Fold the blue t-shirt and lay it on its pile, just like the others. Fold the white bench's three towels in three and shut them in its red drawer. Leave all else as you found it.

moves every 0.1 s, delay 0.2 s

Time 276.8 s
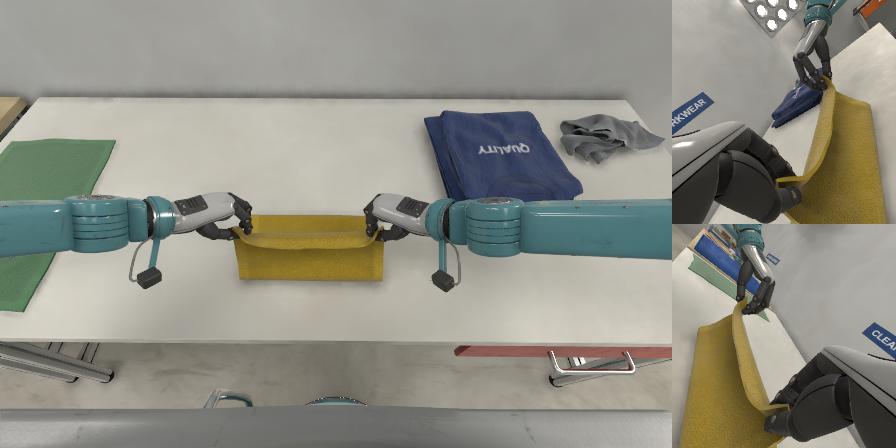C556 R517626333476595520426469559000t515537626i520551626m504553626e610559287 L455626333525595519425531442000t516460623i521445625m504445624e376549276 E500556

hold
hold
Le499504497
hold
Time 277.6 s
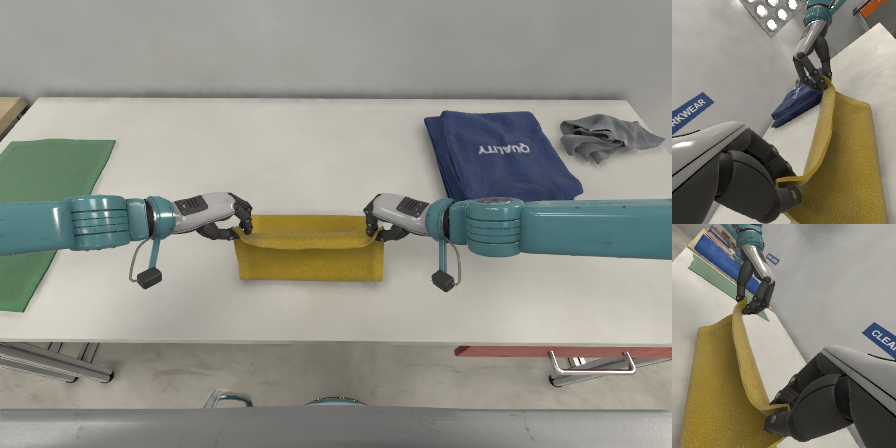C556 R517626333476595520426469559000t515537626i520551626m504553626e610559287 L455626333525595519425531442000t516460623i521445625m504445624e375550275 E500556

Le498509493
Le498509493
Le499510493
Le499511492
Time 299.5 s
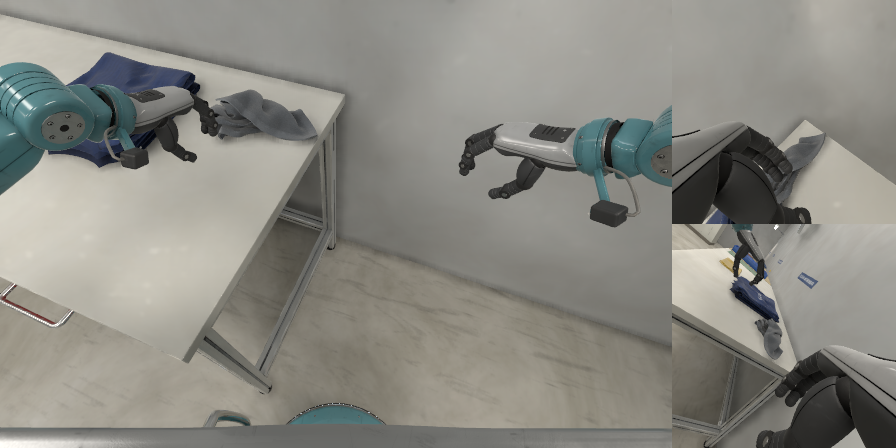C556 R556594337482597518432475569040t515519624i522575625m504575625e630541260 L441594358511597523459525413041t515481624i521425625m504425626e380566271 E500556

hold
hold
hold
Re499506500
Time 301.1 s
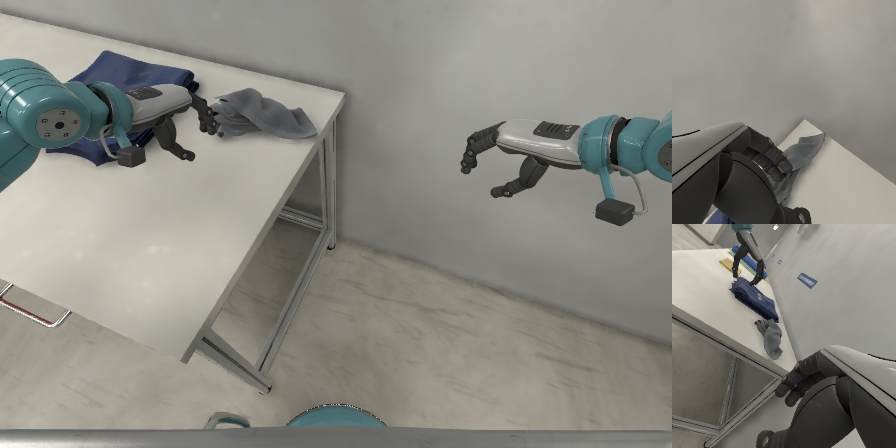C556 R556593336482597518432474569040t515519624i522575625m504575625e626563257 L441593357511597523458525413041t515481624i521425625m504425626e380567271 E500556

Re483533499
Re479535500
Re482528500
R500500500
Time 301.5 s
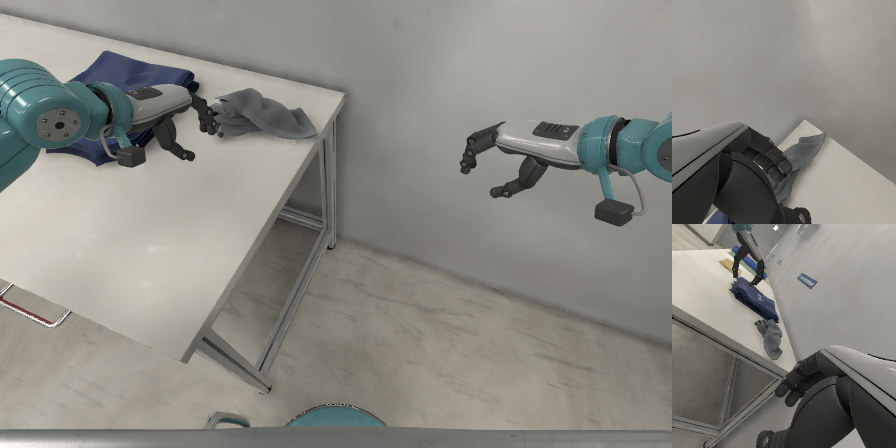C556 R556593336482597518432474569040t515519624i522575625m504575625e619577256 L441593358511597523458525413041t515481624i521425625m504425626e380567271 E500556

hold
hold
B502500501
R500500500 B511497507
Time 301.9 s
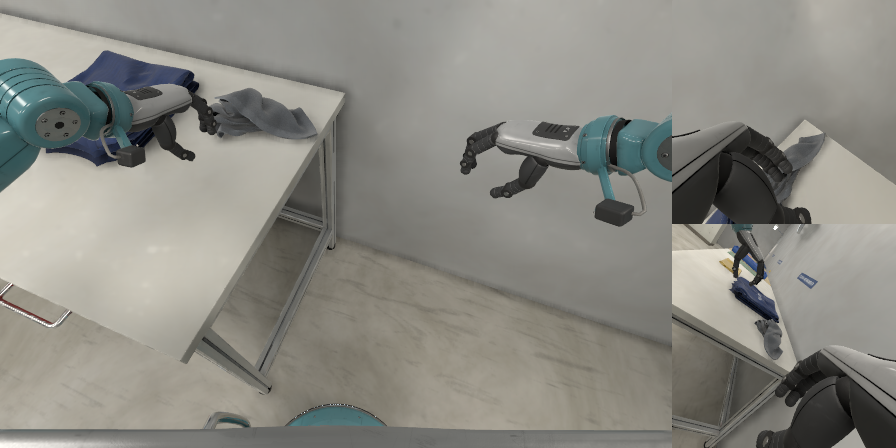C556 R556593336482597518432474569040t515519624i522575625m504575625e617580256 L441593358511597523458525413041t515481624i521425625m504425626e380567271 E500556

B526493517
B540490526
B549488532
B553488534
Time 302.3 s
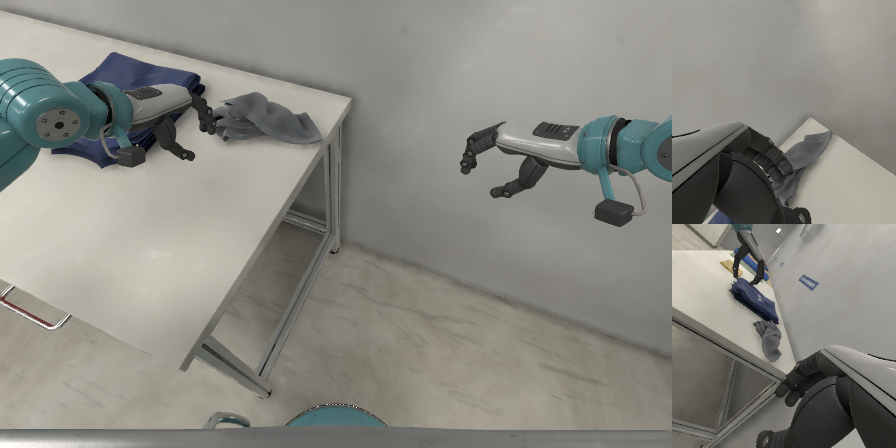C556 R556593336482597519432474569040t515519624i522575625m504575625e617580257 L441593358511597523459525413041t515481624i521425625m504425626e380567271 E500556

B550489532
R500500500 L500500500 B541490526
B528493518
B512497508
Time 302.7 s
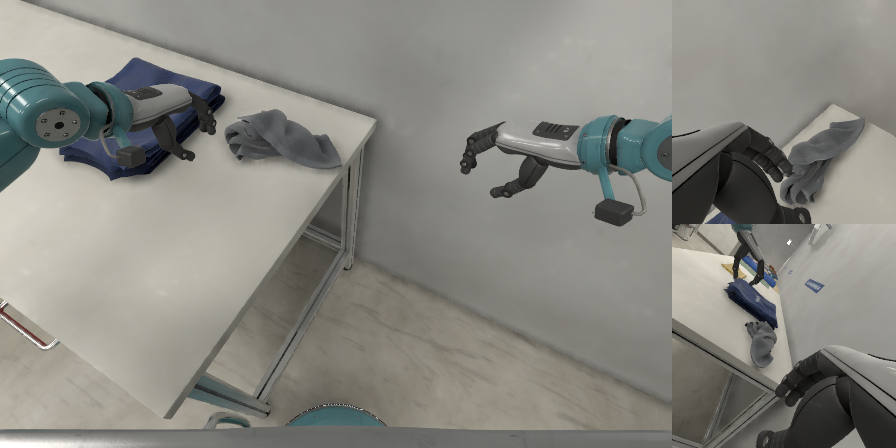C556 R556593336482597518432475569040t515519624i522575625m504575625e617580252 L441593357511597523459525413041t515481624i521425625m504425626e380567269 E500556

hold
hold
hold
hold
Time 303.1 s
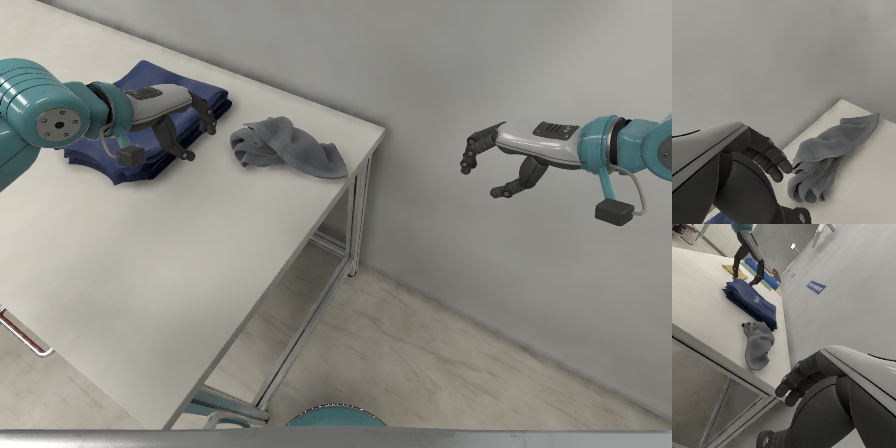C556 R556593337482597518432474569040t515519624i522575625m504575625e617580257 L441593358511597523458525413041t515481624i521425625m504425626e380567271 E500556

hold
hold
hold
R500506501e504500500 L500506501e502509500
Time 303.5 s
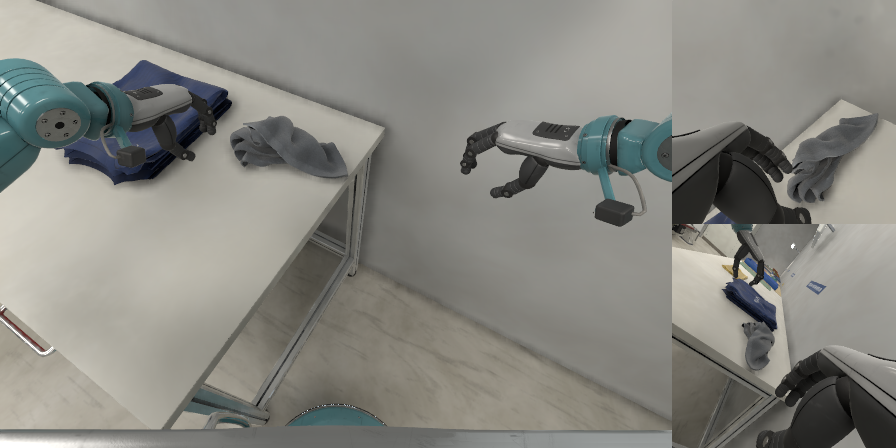C556 R556593336482597518432474569040t515519624i522575625m504575625e617580257 L441593358511597523458525413041t515481624i521425625m504425626e380567271 E500556

R500515501e508503501 L500515501e503522501
R500522500499500500500e510508501 L500523500499500500500e503532502
R500523500e510510501 L500523501e503533502
R500520500e510509501 L500520500e502530502
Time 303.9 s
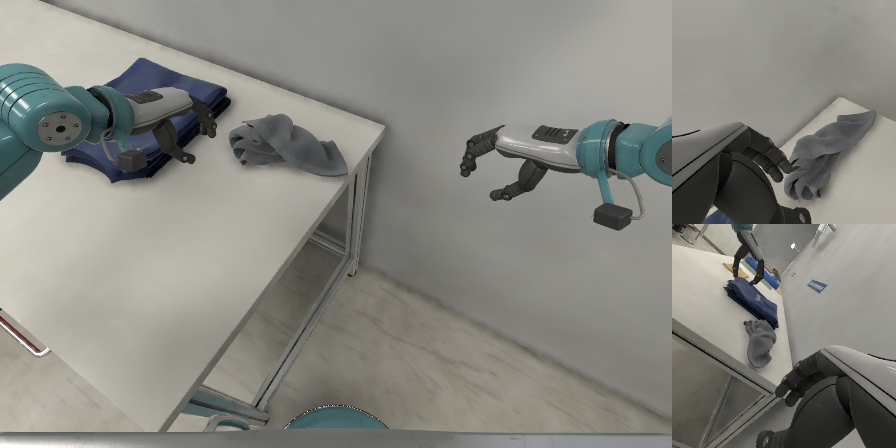C556 R556594335482597518432475569040t515519624i522575625m504575625e620577255 L441594356511597522459525412041t515481624i521425625m504425626e381571269 E500556

R500512499e509504501 L500512499501500500500e501523501
R500504499501500500500e507498501 Le502513500
hold
hold
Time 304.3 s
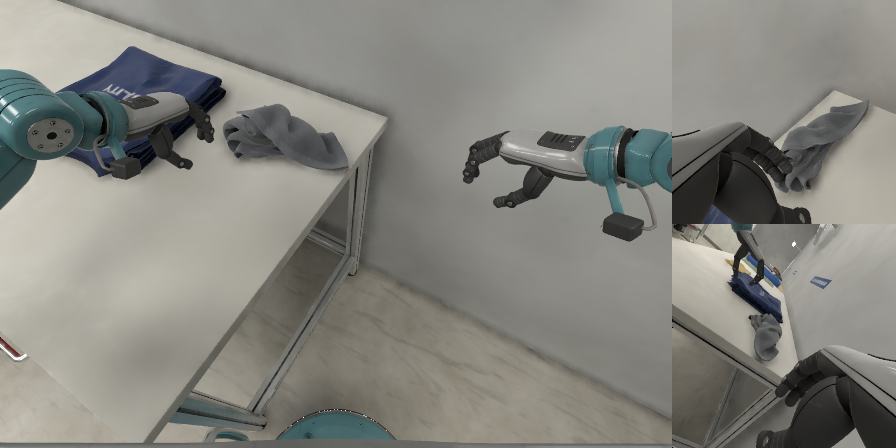C556 R556593332482597518432475569040t515519624i522575625m504575625e623573252 L441593353511597523459525413041t515481624i521425625m504425626e382572267 E500556

L500501500
hold
R499501501t500499500
R495502504 L500501502502500499500
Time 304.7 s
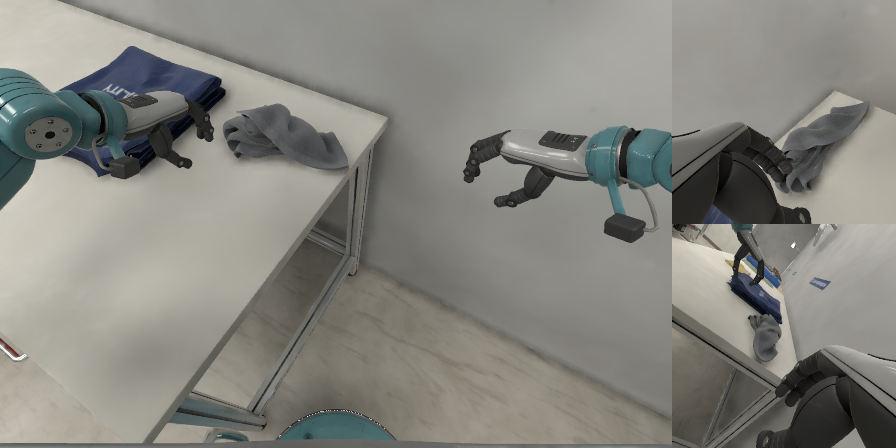C556 R556593332482597519432474569040t515519624i522575625m504575625e624572252 L441593353511597523459525413041t515481624i521425625m504425626e382574267 E500556

R491503507501499501500t500498500i500501500m500501500 L500502504504500499500
R488505509 L500503506505500498500
R486506511501499502500i500502500m500502500 L500503507506500497500
R481507515501499502500 L500505509507500497500
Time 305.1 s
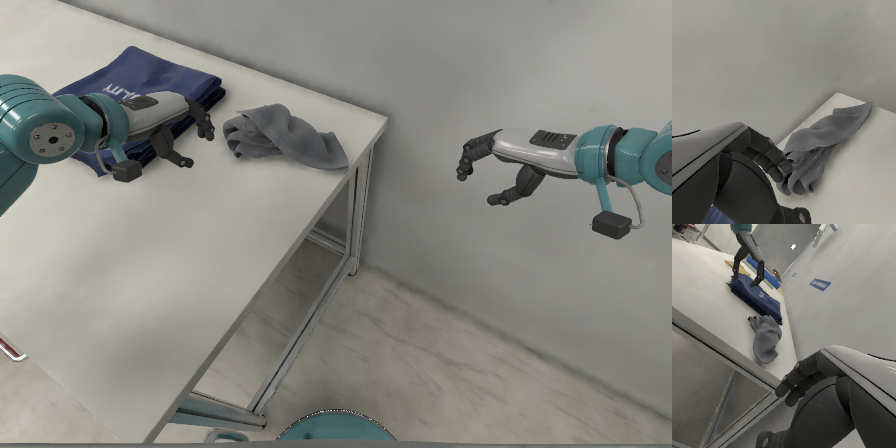C556 R553594334481596519432473568042t515518624i522575625m504576625e621575255 L441593355513595527459530414041t515481624i521425625m504425626e382575266 E500556

R477508518502498502500t500498500i500502500m500502500 L500506511508500496500
R474510521503498502500 L499507513510499495500
R471512523503498503500t500497500i500502500m500502500 L500507515511499495500
R468513524503497503500 L500508516512500494500
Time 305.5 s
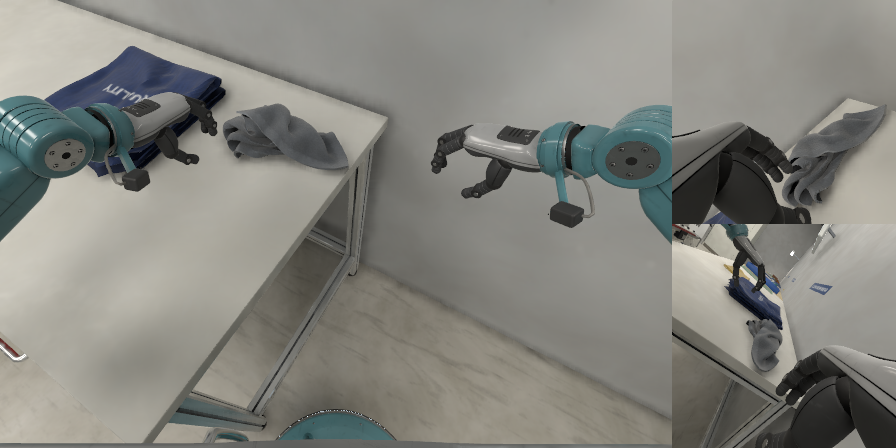C556 R543597342478595521431469566046t515517624i522577625m504578625e613581263 L441596360518591538462542418041t515481624i521425625m504425626e383578263 E500556

R468513525503497503500i500502500m500502500 L500509516513500494500
R469512524503498503500 L500509515513499495500
R471511523503498503500t500498500i500502500 L500508514512499495500
R474510520503498503500 L500507513510500495500
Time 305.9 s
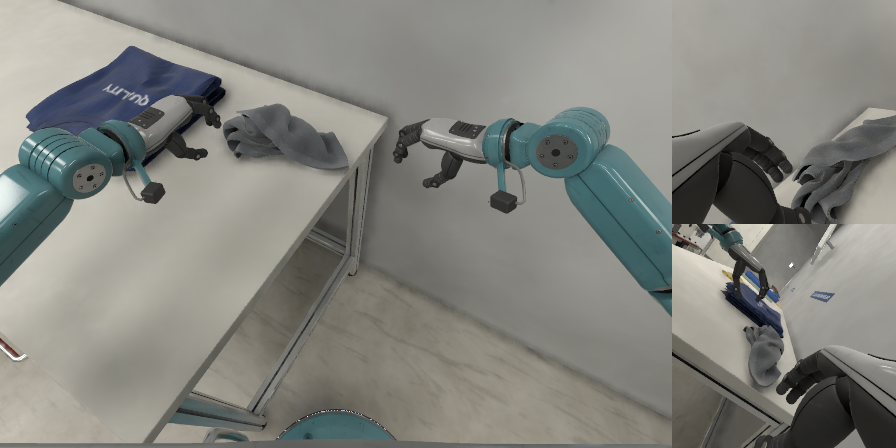C556 R530603352473593524430464562050t515515624i522579625m504580625e601587272 L441599367525581554466559427041t515481624i521425625m504425626e387584261 E500556

R477508518502499503500m500501500 L500506511508500496500
R481508514502499502500 L500505509507500497500
R485506512502499501500 L500504508506499497500
R488505509501499501500 L500503506505499498500
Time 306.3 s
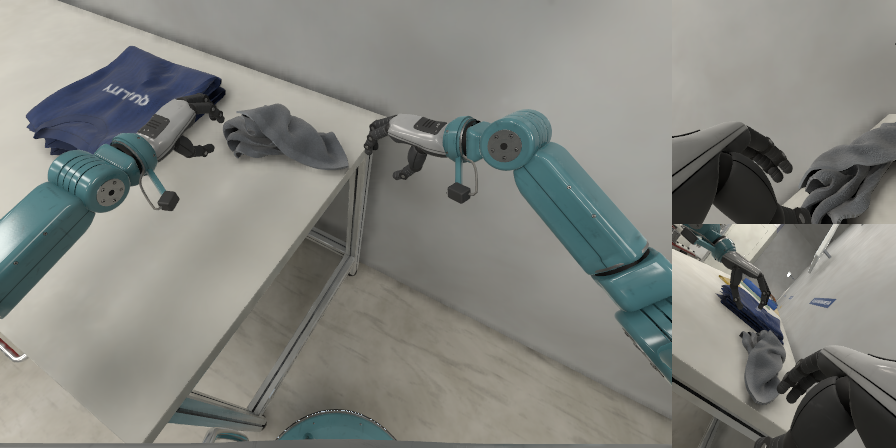C556 R520606359469592525430460559052t515513624i522580625m504580625e593589276 L442601372529572563470569434041t515481624i521425625m504425626e389586261 E500556

R491503507 L500503504504500499500
R496501504501500501500 L500502502
L500500501
hold
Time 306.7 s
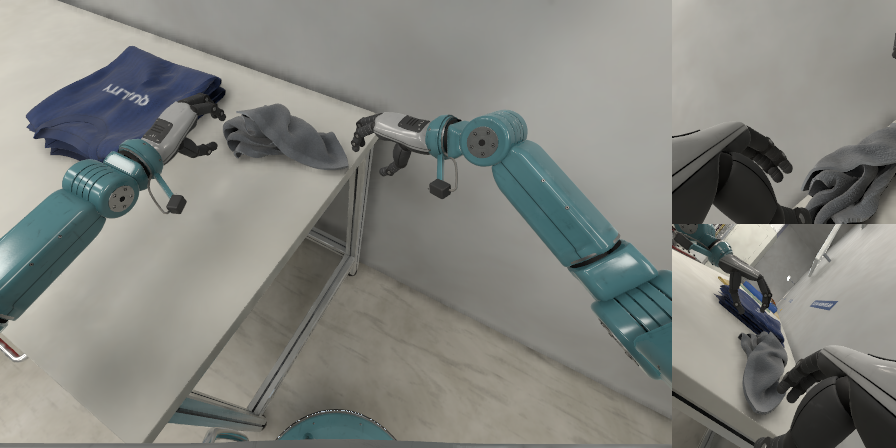C556 R516608363467591526430458558052t515513624i522581625m504581625e588589280 L441602374530567568472574439041t515481624i521425625m504425626e391588262 E500556

hold
R498501501 L500500504500501499500
R497502502500499500500t500499500i499501500m500501500 L500500507
R496502502 L499500510500502500500
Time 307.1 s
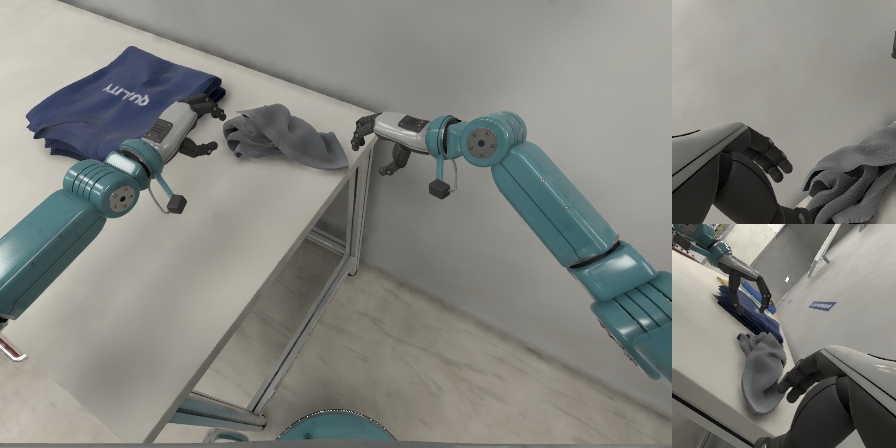C556 R516608363467590527430457558052t515513624i522581625m504581625e588589279 L442602374531567568472574439041t515481624i521425625m504425626e391588262 E500556

R495503502500499501500i500501500 L499500512500503500500
R493504503501498501500 L499500515500504500500
R492505505501498501500t500499500i500501500m500501500 L500501517499504500500t501500500m500501500
R491506506501498501500 L499501519500505500500
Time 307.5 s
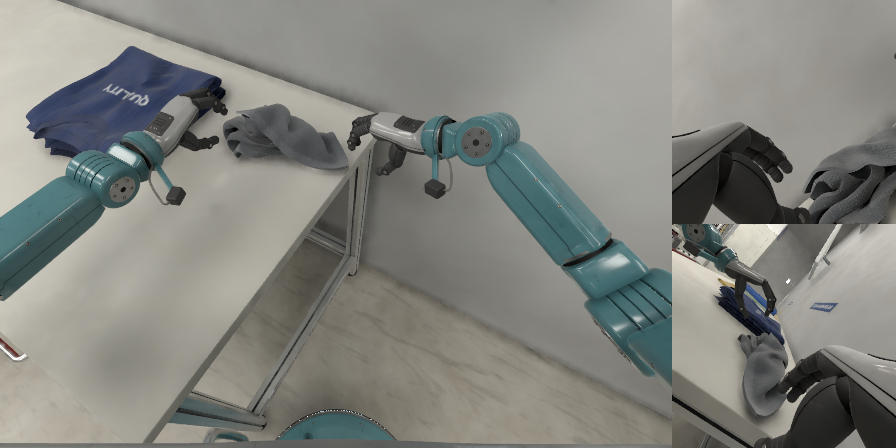C556 R513609364466590526429457556054t515512624i521581625m504582625e586589281 L442602380534567566470575441041t515481624i521425625m504425626e388579270 E500556

R490507505501497501500t500498500i500501500 L500502520500505500500
R491508505501497501500 L501502520500506500500
R491509506501497502500i500501500m500501500 L505503519499507500500
R491509506501498502500 L506505518499507501500
